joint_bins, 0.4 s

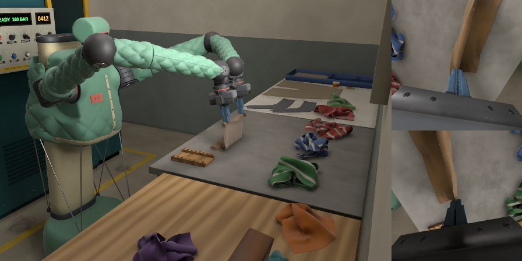R joints 118 20 -114 93 -76 71 155, 833 34 930, 21 1 -98, 98 5 21, 2. L joints 118 43 -114 102 98 -76 -30, 822 207 927, 21 2 -98, -98 -6 -21, 1. Torso joints 458. Base. Camera 1479 -1346 1393, -47 82 -32, 86 51 2

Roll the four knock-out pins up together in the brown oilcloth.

135 129 125 136 126 124 136 4 132 131 129 136 123 128 132 5 127 128 128 128
